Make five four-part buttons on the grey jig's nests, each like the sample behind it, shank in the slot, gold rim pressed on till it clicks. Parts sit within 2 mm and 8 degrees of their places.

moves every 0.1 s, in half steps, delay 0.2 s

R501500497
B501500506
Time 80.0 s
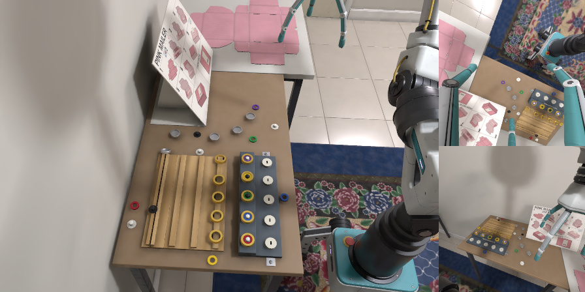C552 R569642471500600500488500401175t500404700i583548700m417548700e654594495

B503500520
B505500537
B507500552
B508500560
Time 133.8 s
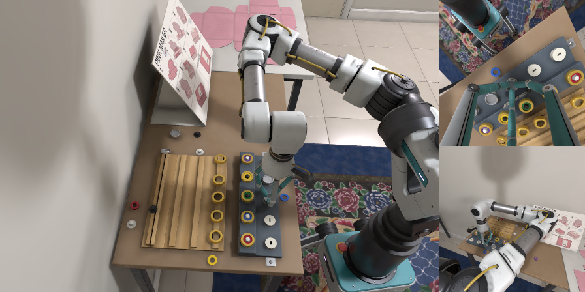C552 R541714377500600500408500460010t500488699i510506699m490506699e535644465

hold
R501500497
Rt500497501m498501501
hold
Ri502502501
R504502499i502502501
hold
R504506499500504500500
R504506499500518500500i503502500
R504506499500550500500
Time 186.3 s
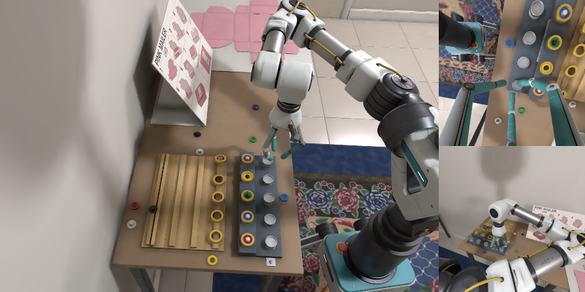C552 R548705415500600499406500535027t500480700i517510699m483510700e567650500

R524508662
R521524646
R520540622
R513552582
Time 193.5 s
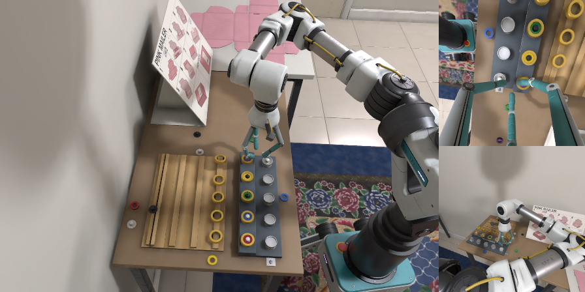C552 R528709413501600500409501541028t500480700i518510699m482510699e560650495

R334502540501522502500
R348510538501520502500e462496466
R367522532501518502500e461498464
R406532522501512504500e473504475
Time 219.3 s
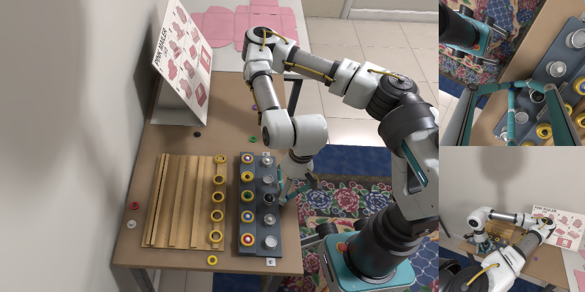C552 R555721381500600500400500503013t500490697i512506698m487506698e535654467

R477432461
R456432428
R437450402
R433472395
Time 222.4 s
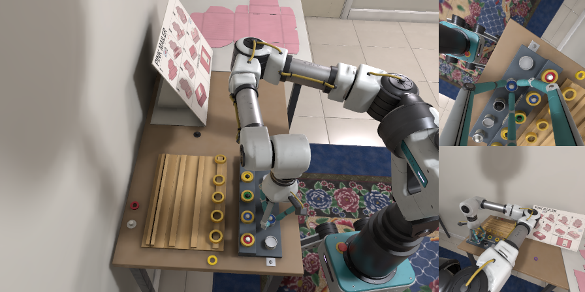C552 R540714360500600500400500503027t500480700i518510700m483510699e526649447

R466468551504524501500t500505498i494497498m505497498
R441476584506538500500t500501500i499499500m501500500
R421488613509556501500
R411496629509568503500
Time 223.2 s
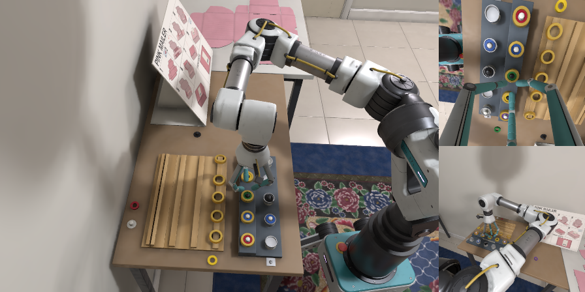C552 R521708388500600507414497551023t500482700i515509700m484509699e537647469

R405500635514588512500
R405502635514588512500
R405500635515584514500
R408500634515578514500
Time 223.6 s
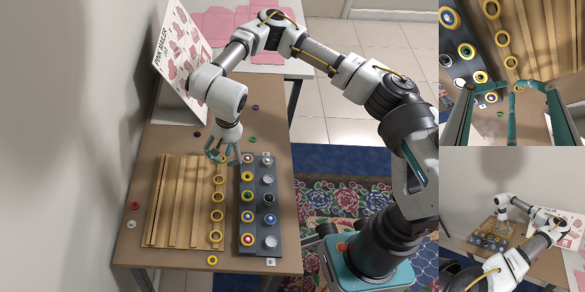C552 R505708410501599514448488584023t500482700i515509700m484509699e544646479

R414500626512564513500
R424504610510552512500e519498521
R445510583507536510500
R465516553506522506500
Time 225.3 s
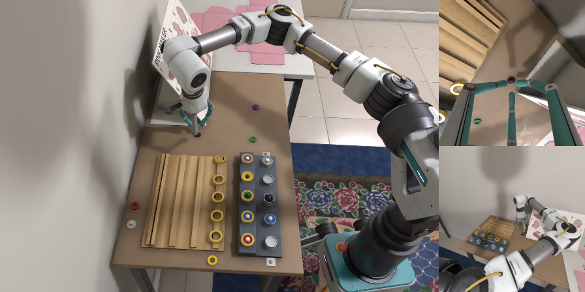C552 R486711439501597522495478597023t500482700i515509700m484509699e549647485

R503532516m504498500
R503546510t500503499i496498499m503498499
R503546501t500501500i499500500m501499500
R502536499
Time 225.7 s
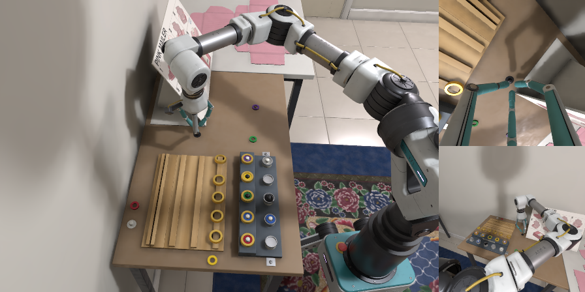C552 R486715441501597522494478597013t500487699i511506699m488507699e550649486

R502524499
R501518497i501500500
R499512492
R498508486
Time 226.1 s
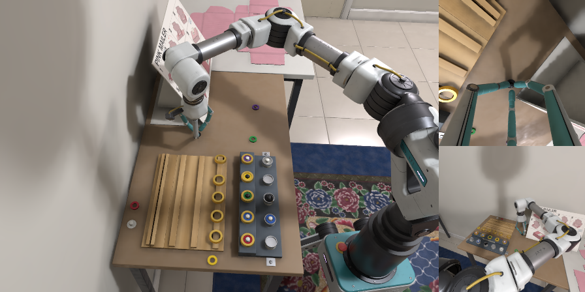C552 R486719441501597522494478597012t500487700i511507699m489507699e550651487

R493502479
R491500471
R489500472
R492500475
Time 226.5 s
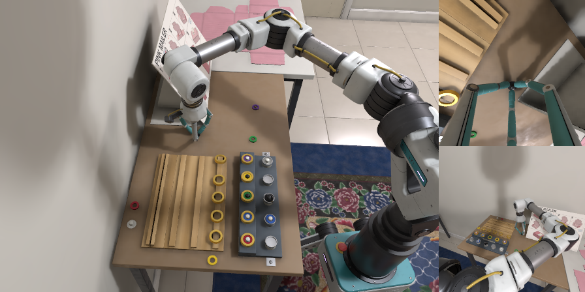C552 R485720438501597522494478597013t500487700i511506699m489507699e549651485

R495496485
R499490492
R501486496
R501482497t500497500i502501500m498501500
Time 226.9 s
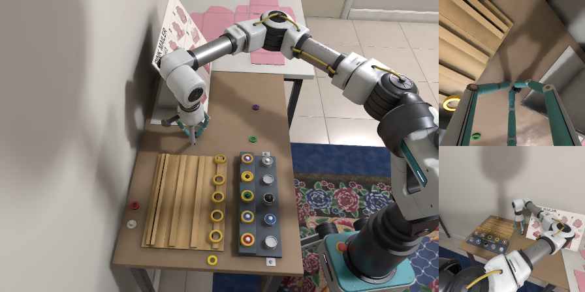C552 R484720436501597522494478597013t500487700i511506699m489507699e547651483

R502474499492500501500t500492500i507504500m494504500
R503466503484500501500
R504472507477500501500
R504484507477500501500i501501500
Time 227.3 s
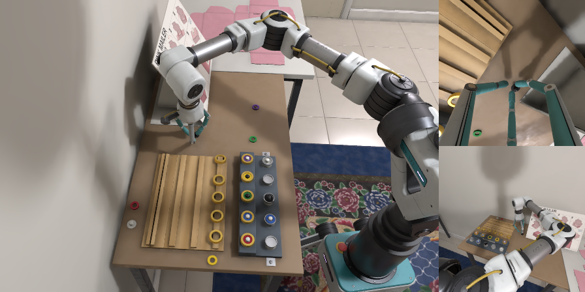C552 R484716435500598519494481598025t500480700i517510699m484510699e548650484

R503496503481500500500
hold
hold
R502500499
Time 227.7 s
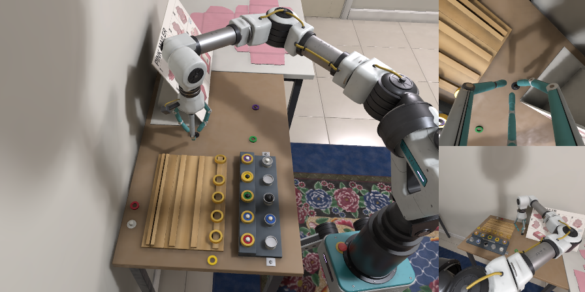C552 R484714436500600508494492600028t500479700i518510699m483510699e551651488

hold
hold
hold
R504482499506500500500
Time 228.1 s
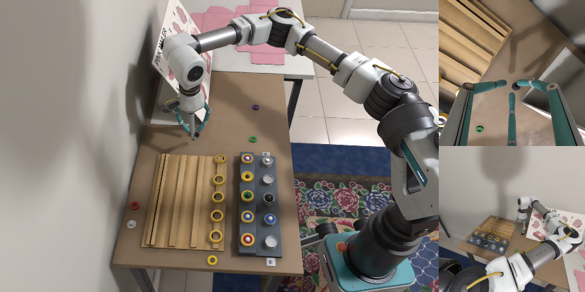C552 R484714436500600507494493600028t500479700i518510699m483510699e552651488

R505468503513500500500t500502500i498499500m501499500
R507470508517500501500t500505498i494496498m505497498
R509484514516500499500t500502500i498499500m501499500e496480493
R506496513513500500500t500504499i495497499m505497499e496486495
Rt500498501i502501501m498501501
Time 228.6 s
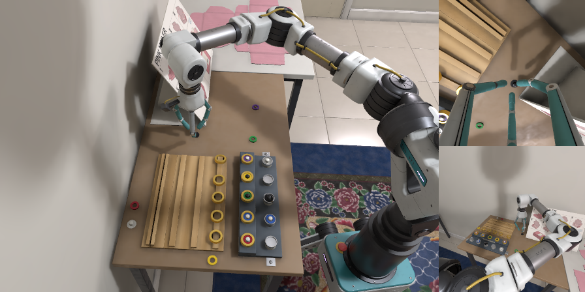C552 R484711437500599513494487599021t500483699i514508698m485509698e550648486

hold
Rt500498501
R504500499
hold
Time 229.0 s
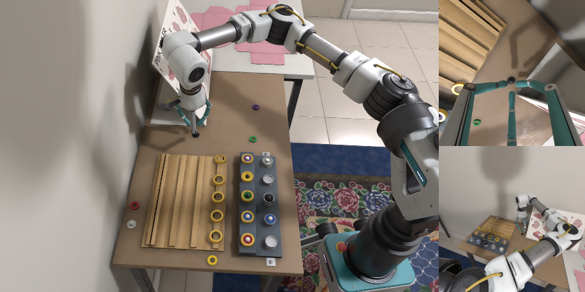C552 R485710439500598518494482598023t500482700i515509699m484509699e550647486

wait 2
R504508505t500503500i498499500m502499500
R504518511t500505500i496498500m503498500
R504536511m503498500
R504550507t500501500i500499500m499500500
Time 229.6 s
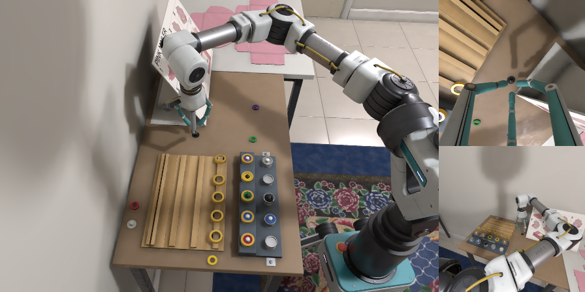C552 R485711440500598518494482598019t500485700i514508699m486509699e551648487

R503546503t500506498i494496498m506497498
R502536499t500501500i499499500m501499500
R502524499t500503499i497499499m503498499
R501518497t500497501i502502501m499500501
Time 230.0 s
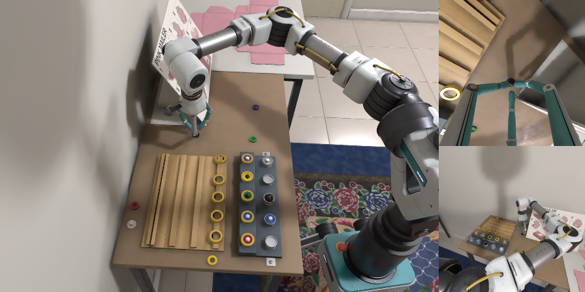C552 R485718441501598518494482598009t500490699i509505698m490506698e551650488

R502512493m500500501
R500508487i502501501
R500504479
R498502473
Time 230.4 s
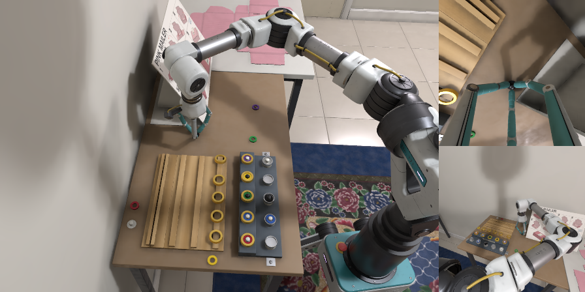C552 R485720440500598518494482598013t500487700i511506699m489506699e551651487

R498500475
R499498477
R500496485
R501490491
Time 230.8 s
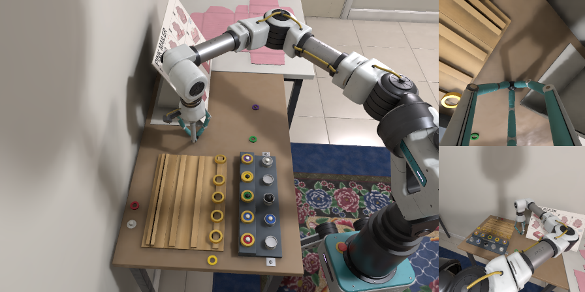C552 R484721436500598518494482598013t500487700i511506699m489506699e549651485

R501486497
R501482497498500501500t500497500i502501500m498502500
R502474499494500500500t500492500i507504500m493504500
R503468501489500499500t500493500
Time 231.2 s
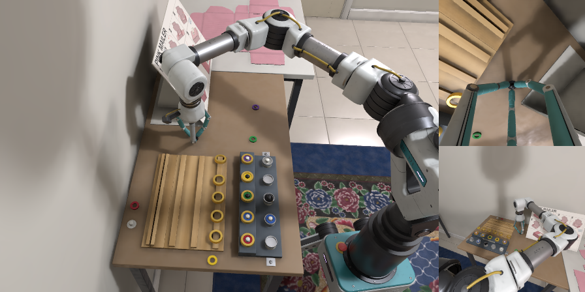C552 R484719436500598517494483598014t500486700i512507699m489507699e548651485

R503472503485500500500m496502500
R504484505485500500500
R503494503488500502500
hold
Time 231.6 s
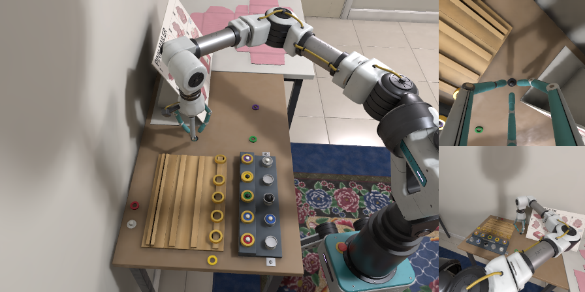C552 R484715436500599511494489599028t500479700i518510699m482510699e551650487

R502500499
hold
hold
hold
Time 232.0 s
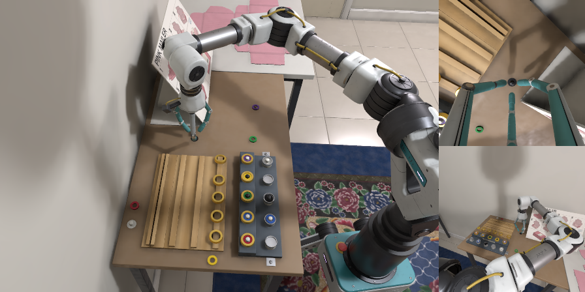C552 R484714436500600508494492600028t500479700i518510699m482510699e552651488

hold
R502512499t500501500
R501524502t500505498i494497498m506497498
R501534504t500502500i498499500m502499500
R501534504t500501500i498499500m502499500
R503528501t500504499i495497499m505497499
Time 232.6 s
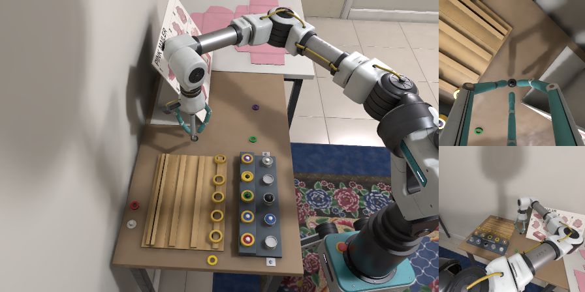C552 R484717436500600508494492600021t500483699i515509698m486508698e552652488

R503520501t500501500i500499500m500500501
Rt500504499i496497499m504497499
R502508499t500499501i502501501m498501501
hold
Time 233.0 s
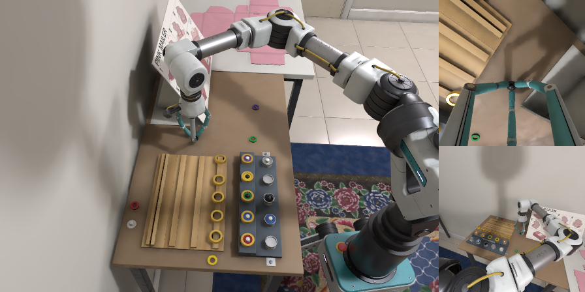C552 R484721437500600508494492600017t500484699i513507698m487507699e552653489

Rt500500501i500500501m501500501
Rt500503501i497498500m504498500
Ri496498500
Rt500504500i496498500m500499500
Rt500501500i498499500m502498499
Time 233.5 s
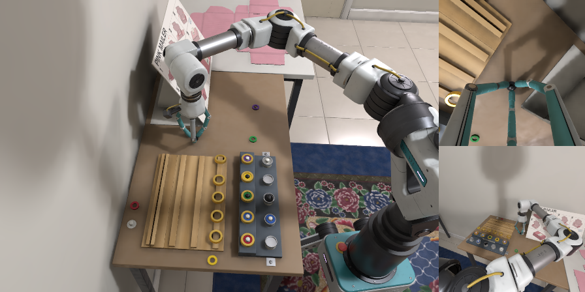C552 R484721437500600508494492600013t500487699i512506699m489507700e552653489

Rt500505498i493496497m508495497
Rt500507497i490494496m512493496
hold
Rt500506498i493495497m508496497
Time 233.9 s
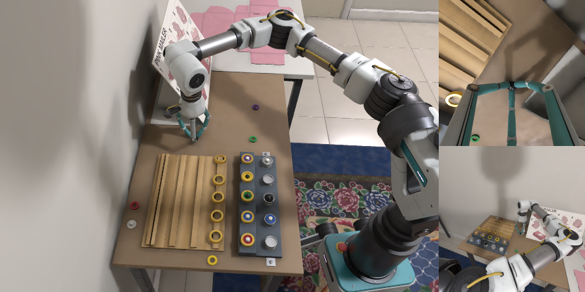C552 R484721437500600508494492600010t500489699i510506699m490505699e552653489

Rt500507498i492495497m509495497
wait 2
R504498499m508495497
R503492497
R503474497
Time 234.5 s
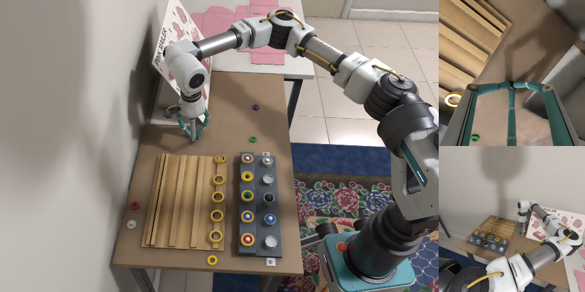C552 R484721437500600508494492600009t500488699i510505699m491505699e552653489

R508452493
R534436475e502476499
R563434453497500499500e508472504
R593446430
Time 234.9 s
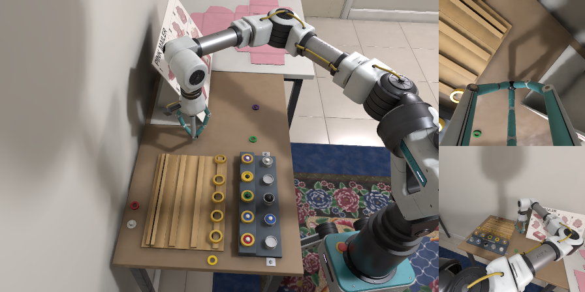C552 R485715436500600508494492600009t500488699i510505699m491505699e553651489

R614466417496500499500
R626484409496500499500
R632494406496500499500
R633498403493500498500
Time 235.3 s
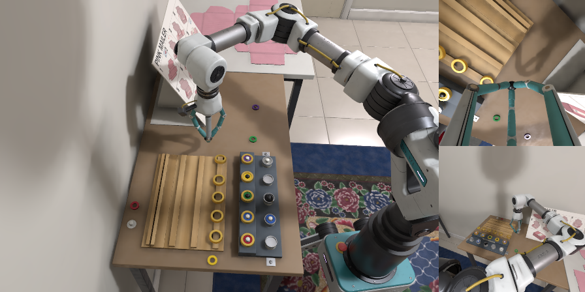C552 R501709424499600506494494600009t500488699i510505699m491505699e554649490

R633500403
R631502404493500498500e481494481
R630502406i493494497e476486476
R619502414495500497500
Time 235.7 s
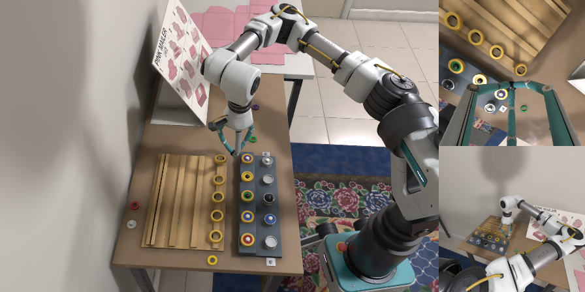C552 R522708408499600503494497600009t500488699i510505699m491505699e552648488

R604502425
R579508443
R551514463497500499500
R529512480
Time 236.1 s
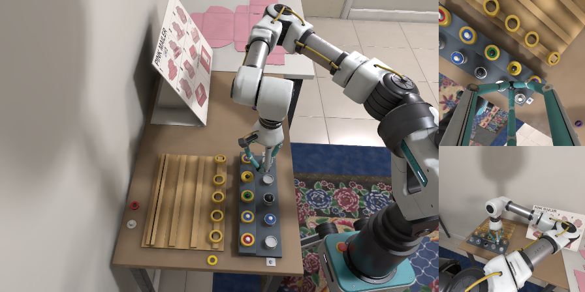C552 R539708396500600501494499600009t500488699i510505699m491505699e547646482

hold
hold
hold
hold
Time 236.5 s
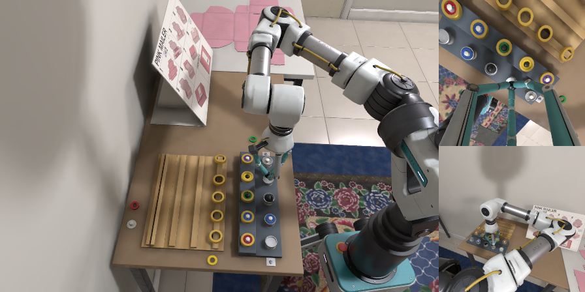C552 R542710393500600500494500600009t500488699i510505699m491505699e546646481

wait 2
R501508497
R501516497t500508497m507494497
R501520497
R501520497
R503518497
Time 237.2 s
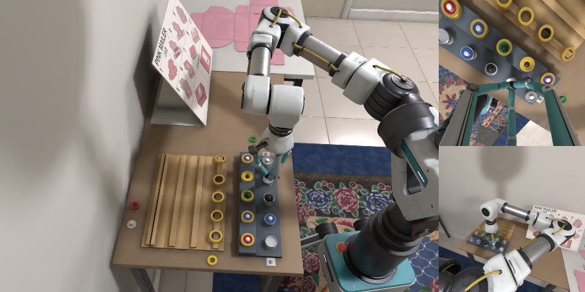C552 R542711393500600500494500600009t500488699i510505699m491504699e546647481

R503514497t500506498i495496498m506496498
Rt500502499i498499499m502499499
R502502499t500499500i501500500m499500500
R502500499t500499500i501501500m499501500
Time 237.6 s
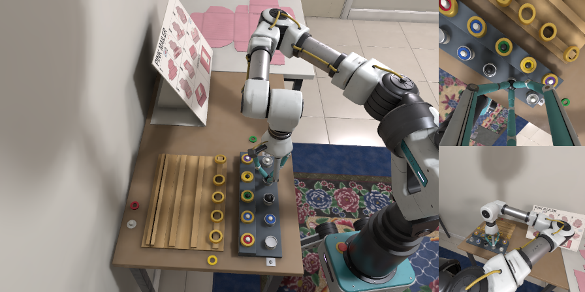C552 R542714393500600500494500600009t500488699i510505699m491504699e545648481

Rt500498500i502501500m498501500
Rt500497500i502501500m498501500
Rt500498500m498502500
Ri501501500m498502500
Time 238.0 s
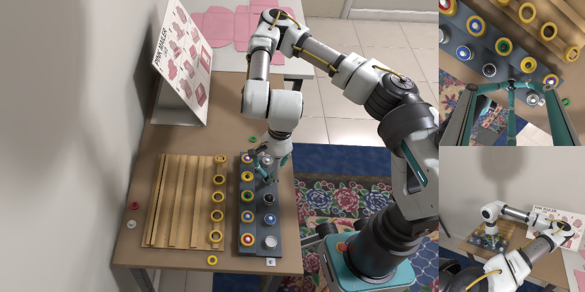C552 R542714393500600500494500600013t500486699i512506699m489505699e546648481

Ri501502500
Rt500499500
R501496497t500497501i503502501m498502501
R489484493500496500500
R470474486501490502500t500498500
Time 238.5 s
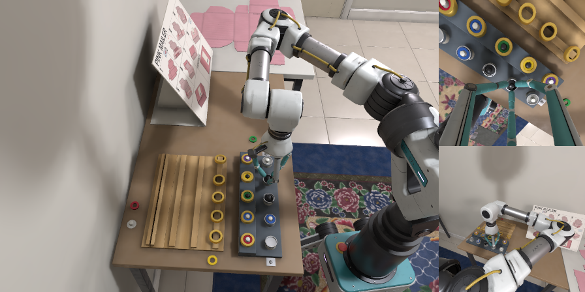C552 R542714393500600500494500600019t500483699i514508699m486508699e545648481

R432476471501476504500
R394484458501460504500e468492458
R363494447502446506500e459494444
R346498440502434508500
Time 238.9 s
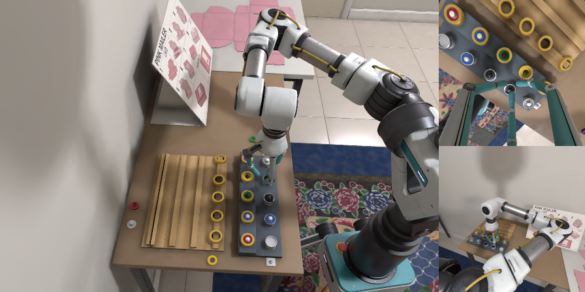C552 R533710390499600500484500599023t500482699i516509700m485509700e542647477

R340500438504426511500
R338502438504420511500
R338502438504416513500
R336502439506414513500
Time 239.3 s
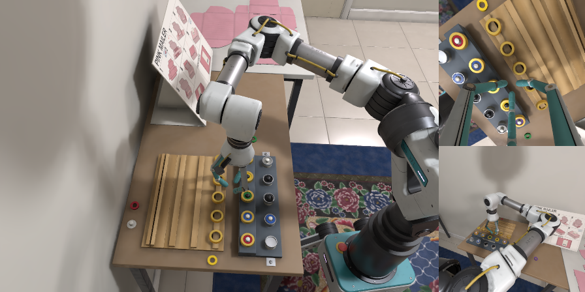C552 R508710381496600501448497585023t500481699i516509700m485509700e534647465

R337500436506414513500e460494406
R337500436508416512500e463490398
R335500437509420514500
R338500438511424513500
